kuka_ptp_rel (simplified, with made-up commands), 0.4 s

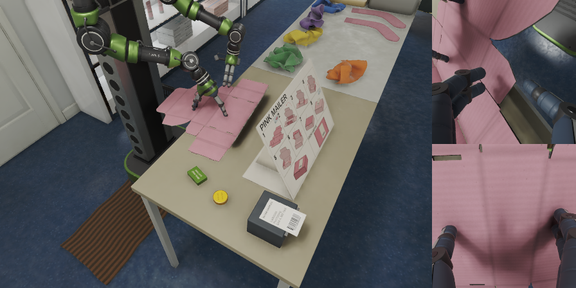R joints -43 -11 81 -35 -40 -124, 353 -21 775, 1 1 -100, -99 -15 -1, 126, tips 0 -75 146, 12 74 147, -12 74 147. L joints 16 -14 80 5 -77 -83, 319 180 771, 16 -68 -72, -43 61 -67, 50, tips 0 34 145, 12 -33 147, -12 -33 147. Torso joints 783. Base. Camera 935 -807 1597, -40 56 -73, 84 54 -5

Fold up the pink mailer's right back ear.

R: GRIP(116.9)
L: PTP_REL {A1 -2.95, A2 -0.40, A3 0.66, A4 0.55, A5 -0.02, A6 2.79}
L: GRIP(49.9)
